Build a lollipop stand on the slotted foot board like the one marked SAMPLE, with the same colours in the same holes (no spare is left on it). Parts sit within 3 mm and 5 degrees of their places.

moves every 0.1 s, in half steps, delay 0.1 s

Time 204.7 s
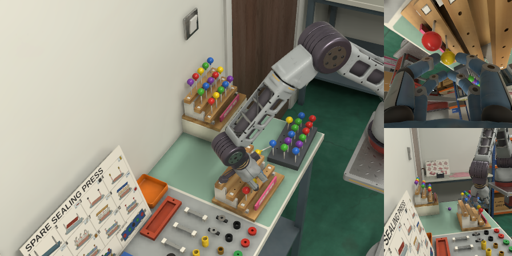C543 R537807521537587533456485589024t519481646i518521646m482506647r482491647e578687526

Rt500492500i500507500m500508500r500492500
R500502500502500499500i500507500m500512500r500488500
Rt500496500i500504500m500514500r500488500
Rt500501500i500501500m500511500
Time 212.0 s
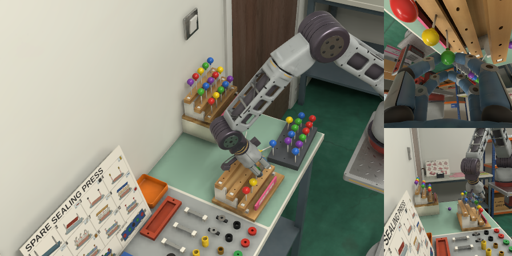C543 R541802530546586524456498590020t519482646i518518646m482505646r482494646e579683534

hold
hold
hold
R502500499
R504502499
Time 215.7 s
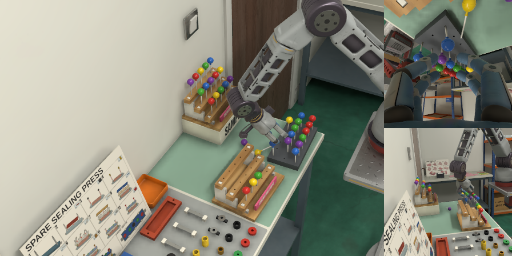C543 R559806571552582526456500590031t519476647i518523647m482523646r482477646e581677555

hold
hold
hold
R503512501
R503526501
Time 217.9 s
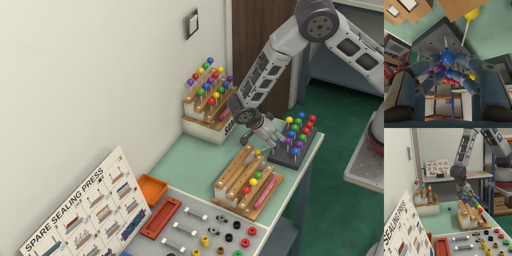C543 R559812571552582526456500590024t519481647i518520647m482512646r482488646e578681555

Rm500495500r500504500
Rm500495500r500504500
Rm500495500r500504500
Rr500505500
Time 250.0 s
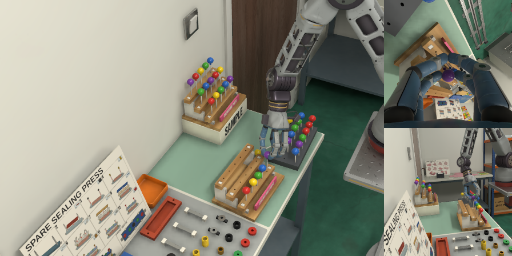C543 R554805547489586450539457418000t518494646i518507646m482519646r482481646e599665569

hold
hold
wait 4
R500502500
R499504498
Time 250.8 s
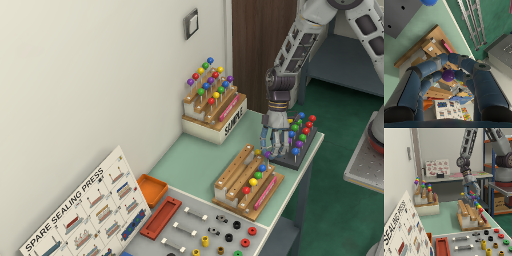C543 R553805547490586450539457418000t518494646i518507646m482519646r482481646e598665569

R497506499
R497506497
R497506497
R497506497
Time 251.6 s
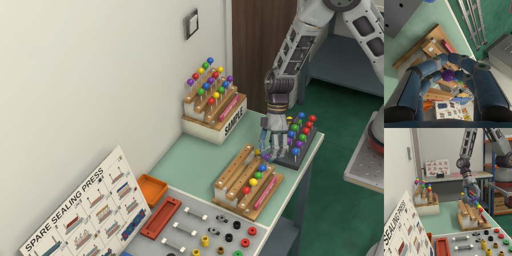C543 R552807546490586450539457418000t518494646i518507646m482519646r482481646e596667569

R502510499
R502508499503500501500
R503506497507500502500
R502504495510500503500
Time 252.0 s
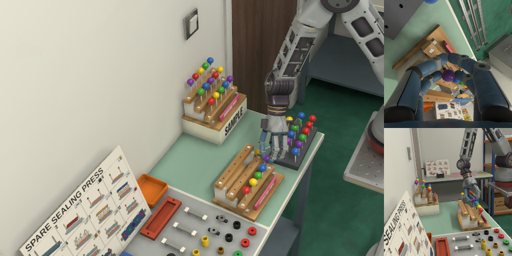C543 R553809546489587452539459418000t518494646i518507646m482519646r482481646e595667568

R502504493510500503500
R500504494509500501500
R501504496
R499506498
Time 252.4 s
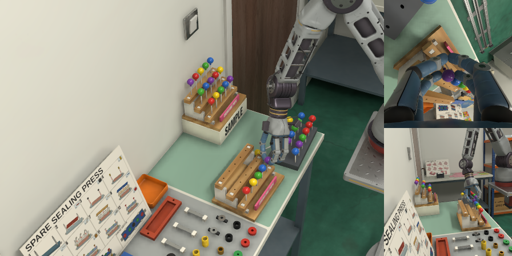C543 R553810544488589457540464416000t518494646i518507646m482519646r482481646e596666566

R500506500
hold
R500504500
R500506500
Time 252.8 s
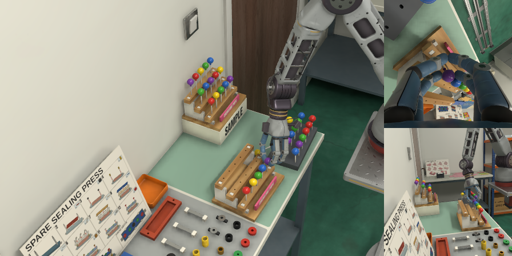C543 R553811544488589457540464416000t518494646i518507646m482519646r482482646e595667566

R500500500
hold
hold
hold
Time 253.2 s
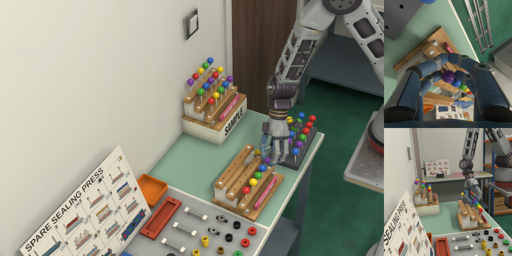C543 R553811544488589457540464416000t518494646i518507646m482519646r482482646e595667566

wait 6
Rt500501500i500498499r500504499
Rt500495500i500504500m500498499r500501499
Rt500487501i500512501m500503500r500497500
Rt500484500i500516501m500505500r500495500
Rr500495501
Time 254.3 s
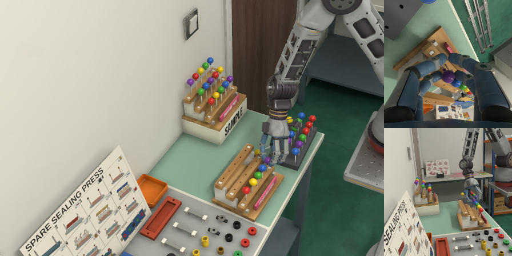C543 R553811544488589457540464416012t518486646i518513646m482520646r482480646e595667566

Rt500494500
Rr500499500
hold
hold
hold
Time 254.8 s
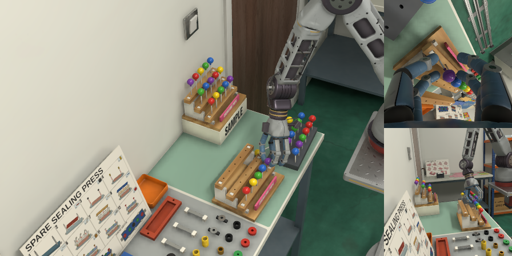C543 R553811544488589457540464416031t518477647i518523647m482524646r482477646e595667566

R497478503503504501500
R491456505503512501500
R480452511507530502500
R470466517510550503500
R467472520510564505500
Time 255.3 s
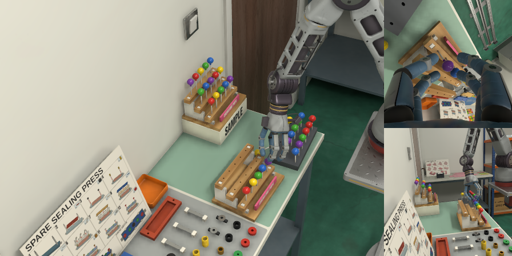C543 R550804546482591462528468410031t518477647i518524647m482524646r482477646e604661563

R468472524510566505500
R477476525508568504500
R489480523507568502500
R508486523504568501500
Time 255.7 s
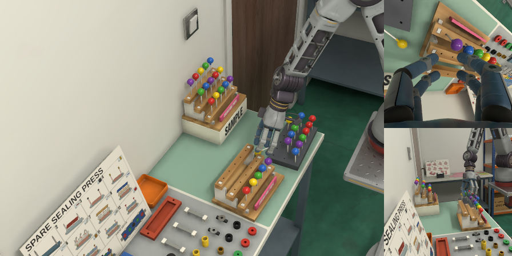C543 R544799551466592480485474405031t518477647i518524647m482524646r482477646e611657559

R520490523504566499500
R536494524505564496500
R543498521506564494500
R550498521506564492500
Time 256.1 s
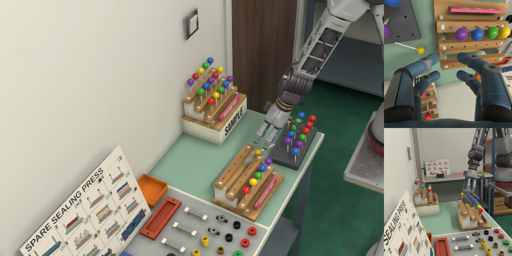C543 R550797557463593503439478423031t518477647i518524647m482524646r482477646e617655556

R552500522506566492500
R552500522506566492500
R552502522508568491500
R550502523508568491500
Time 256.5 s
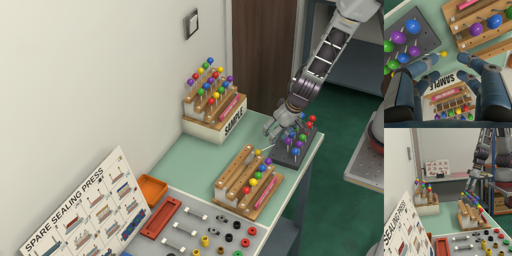C543 R561797563474594521410485458031t518477647i518524647m482524646r482477646e621654553

R548500524508566491500
R546500522508566491500
R546502522510566492500
R544502523510566492500
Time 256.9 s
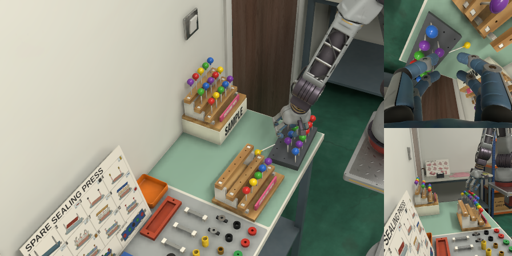C543 R570797567490594533400491497031t518477647i518524647m482524646r482477646e619654551

R542500524510566492500
R539500522509566490500
R539502521509566490500
R537502521507566489500
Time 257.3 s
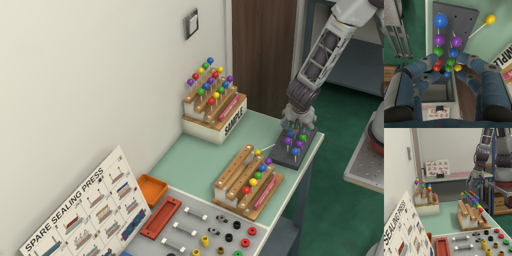C543 R579797572512591539409495541031t518477647i518524647m482524646r482477646e614656552

R534502520507566489500
R530506519508566487500
R522512516509564484500
R512522511507560483500
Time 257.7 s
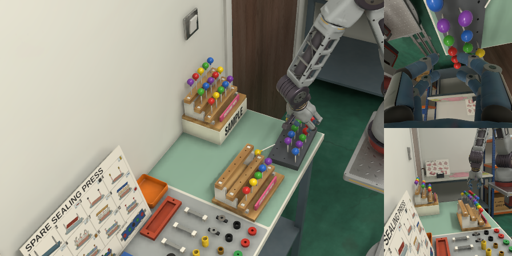C543 R586797575536587532436498577031t518477647i518524647m482524646r482477646e606660556

R504530505507554483500
R501538502504534488500
R499540503502516493500
R501526502
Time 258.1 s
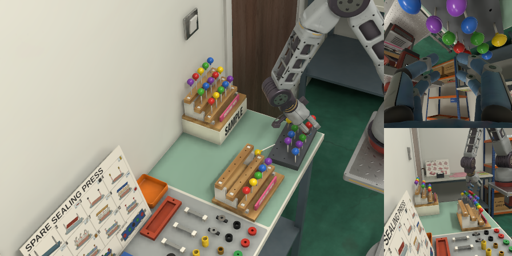C543 R588804576554582521463500593031t518477647i518524647m482524646r482477646e594667560

R498512501
hold
R500500500
hold
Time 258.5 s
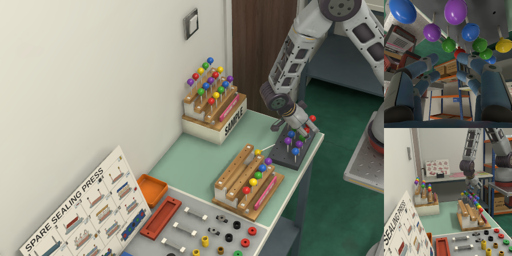C543 R588806576554581521463500593031t518477647i518524647m482524646r482477646e592668560

R498506501
R496518501501498502500
R495526504
R499528503
R498522501
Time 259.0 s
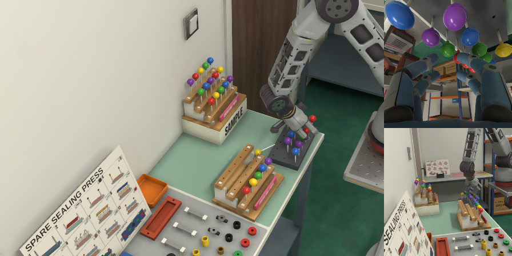C543 R587810576553582522462500593031t518477647i518524647m482524646r482477646e589671560

R500512500
hold
hold
Rt500503500i500496500m500497500r500502500
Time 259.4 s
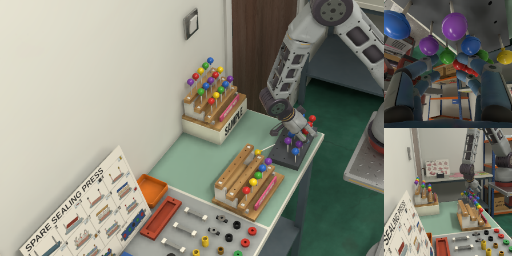C543 R587812576553582522463499593031t518477647i518524647m482524646r482477646e587672560

Rt500505500i500495500m500495500r500504500
Rt500505500i500495500
Rt500505500i500495500m500495500r500504500
Rt501500500i500499500m500495500r500504500
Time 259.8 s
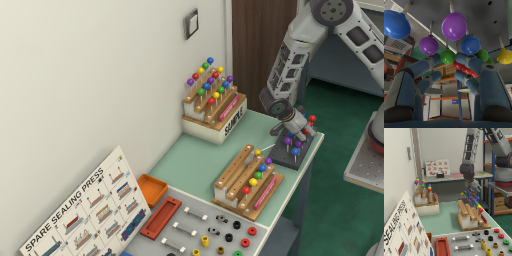C543 R587812576553582522463499593022t518481647i518520647m482518646r482481646e588672560

Rr500504500
Rt500499499m500495500r500504500
Rm500495500r500504500
Rr500504500
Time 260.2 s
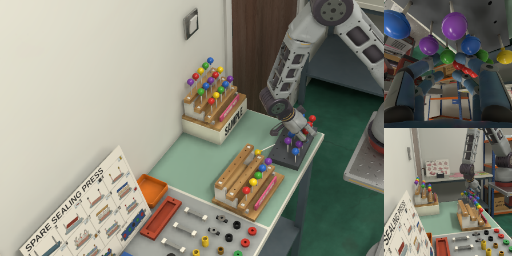C543 R587812576553582522463499593024t519480646i518520647m482514646r482485646e588672560

Rm500495500r500504500
Rt500499500m500495500r500504500
Rm500495500r500504500
Rm500495500r500504500
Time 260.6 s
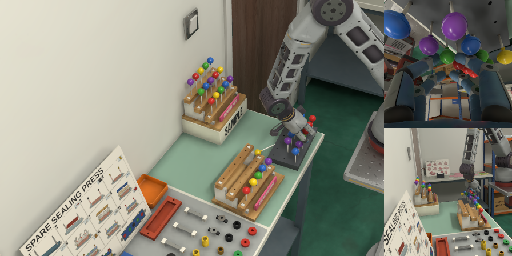C543 R587812576553582522463499593024t519479646i518519647m482508647r482490646e588672560

Rm500496500r500504500
Rr500505500
Ri500497499m500498499r500501499
Rt500505499i500491497m500492496r500507497
Rt500502501i500497500m500498500r500503500
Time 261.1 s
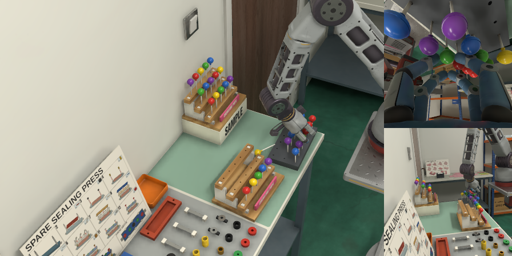C543 R587812576553582522463499593024t519479646i518518647m482506647r482492647e588672560

Rt500501500i500498500m500497499r500503499
Rt500505498i500493497m500491496r500508496
Rt500509496i500486494m500485492r500514493
Rt500510496i500485494m500484492r500515493
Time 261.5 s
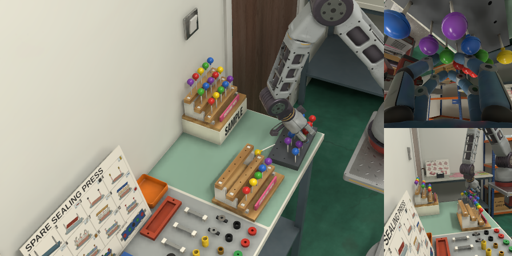C543 R587812576553582522463499593021t519480646i518517646m482505647r482493646e588672560

Rr500515493
hold
hold
R499476498
R497448497501500502500
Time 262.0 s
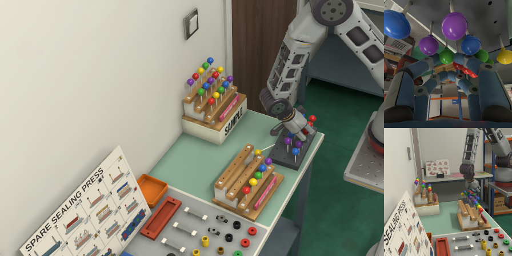C543 R587812576553582522463500593020t519481646i518516646m482504646r482494646e589671560

R490420489503500508500
R478408480504502511500
R468402469503500514500
R455410462503500514500
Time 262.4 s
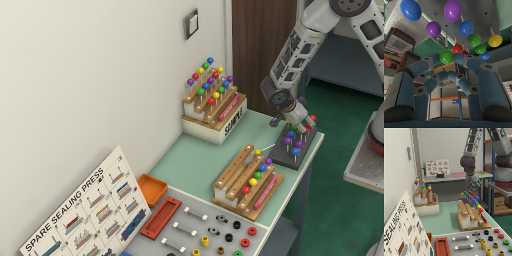C543 R584796574548584523463496593020t519481646i518516646m482504646r482494646e605660557

R443434450503496508500
R428458438501494502500
R419482431499492498500
R416494429499494496500
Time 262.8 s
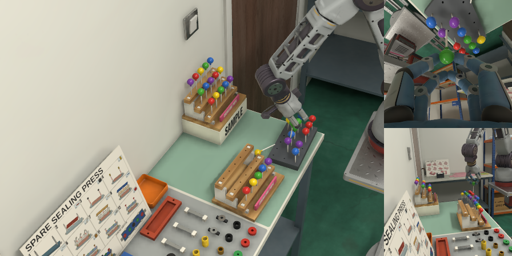C543 R571783563543587525460493592020t519481646i518516646m482504646r482494646e607660551

R416502427499494496500
R416502427499496496500
R416500427499496498500
R414502428497498499500
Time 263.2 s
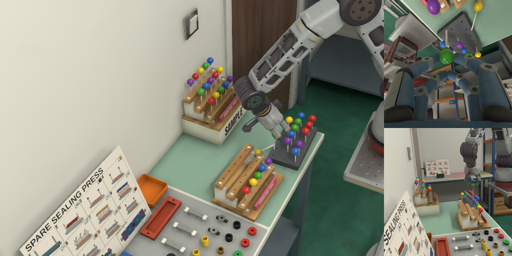C543 R555783549544586527457494590020t519481646i518516646m482504646r482494646e595667544

R416500427
R416502429496500501500
R416504429496500501500
R417508431496500501500
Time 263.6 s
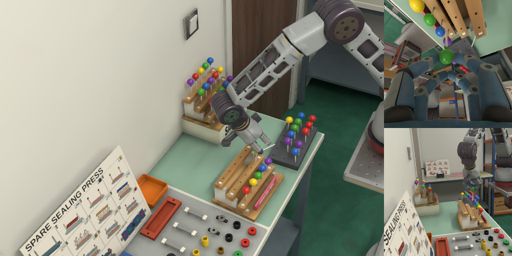C543 R538783534544586526456496590020t519481646i518516646m482504646r482494646e584677537

R425522437496500499500
R440534449497502497500
R462542469
R482538485
